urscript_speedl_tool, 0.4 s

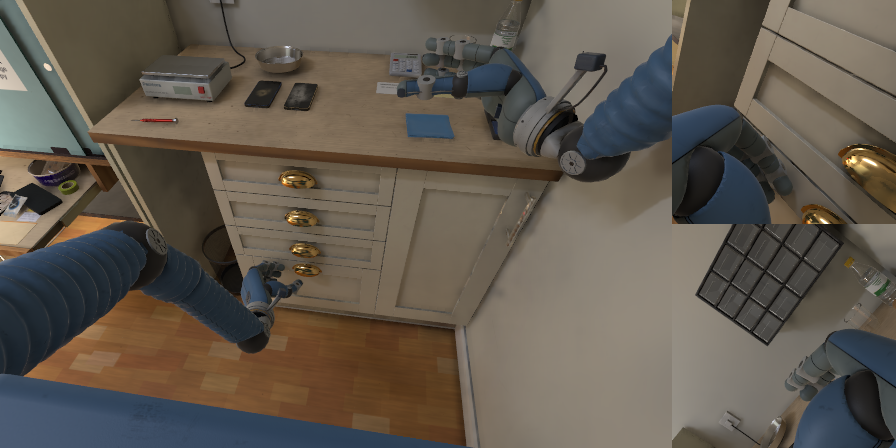R 162 264 649, -91 4 41, 41 -1 91, 154, tips 26 -17 196, 37 167 199, 7 168 200, -22 168 194. L -164 958 671, 52 58 63, 77 0 -64, 61, tips 27 -31 198, 37 -115 199, 7 -119 199, -22 -120 194. Head 8 46. Camera 1179, 0 72 69, 100 0 0

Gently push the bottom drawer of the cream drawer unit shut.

speedl(in_tool([0.000, 0.001, -0.002, 0.00, 0.00, 0.00]), a=5) # right
rq_move(0) # right
set_thumb([0.000, 0.000, 0.000]) # right
set_index([0.000, 0.000, 0.000]) # right
set_middle([0.000, 0.000, 0.000]) # right
set_ring([0.000, 0.000, 0.000]) # right
speedl(in_tool([-0.029, 0.070, -0.116, 0.00, 0.00, 0.00]), a=5) # left
rq_move(29) # left
set_thumb([0.000, 0.081, 0.000]) # left
set_index([0.000, -0.115, -0.013]) # left
set_middle([0.000, -0.084, 0.000]) # left
set_ring([0.000, -0.080, -0.002]) # left
set_head([0.00, 0.00])
